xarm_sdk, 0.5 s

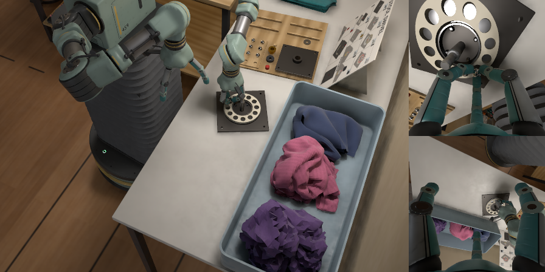R 444 -183 1116, 0 0 -100, 0 100 0, 142, tips 0 -82 147, 71 41 147, -71 41 147. L 497 37 825, 0 0 -100, -6 -100 0, 14, tips 0 14 146, 13 -7 146, -14 -8 146. Base. Camera 1000 -848 2110, -32 45 -83, 83 55 -2
right.set_servo_cartesian([443.5, -182.7, 1116.4, 179.9, -0.1, 180.0])
right.set_gripper_position(850)
right.move_thumb(0.0, -81.8, 146.7)
right.move_index(70.7, 40.8, 146.7)
right.move_middle(-70.7, 40.8, 146.7)
left.set_servo_cartesian([497.4, 36.6, 825.0, 179.9, -0.1, -3.3])
left.set_gripper_position(82)
left.move_thumb(0.0, 13.7, 146.3)
left.move_index(13.2, -7.4, 146.4)
left.move_middle(-13.5, -7.8, 146.4)
base.move(0.0, 0.0, 0.0)

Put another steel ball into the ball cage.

right.set_servo_cartesian([443.6, -183.1, 1116.3, 180.0, -0.1, 180.0])
left.set_servo_cartesian([485.3, 62.3, 861.7, 180.0, 0.0, -4.8])
left.set_gripper_position(142)
left.move_thumb(0.0, 19.4, 146.5)
left.move_index(18.6, -9.9, 146.8)
left.move_middle(-18.9, -10.4, 146.7)
